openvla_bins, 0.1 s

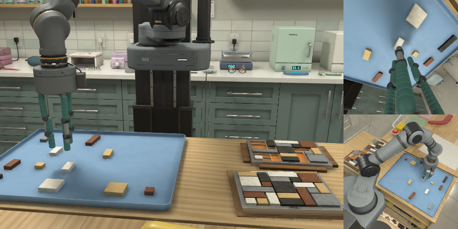R -285 72 884, 0 95 30, -36 28 -89, 39. Base. Camera 406, 0 -95 -30

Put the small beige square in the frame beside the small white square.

114 132 127 127 130 129 77 128 128 128
